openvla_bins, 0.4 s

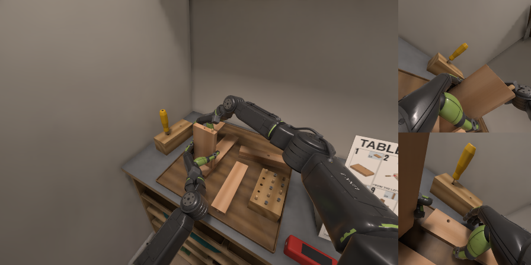R 18 16 756, -9 79 60, -84 -39 39, 67, tips 15 6 125, 21 88 126, 4 88 125, -12 89 122, -28 91 109. L 23 57 616, 61 -50 62, 79 38 -48, 86, tips 15 6 124, 21 -103 125, 4 -88 127, -12 -93 123, -29 -96 107. Base. Head -13 38. Camera 522, 0 -79 -61

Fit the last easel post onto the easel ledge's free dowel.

128 141 138 128 129 129 180 128 128 128 128 128 128 128 128 128 128 128 128 128 128 128 128 128 128 128 128 128 189 128 128 128 128 128 128 128 128 128 128 128 128 128 126 127 128 128 128 128 128
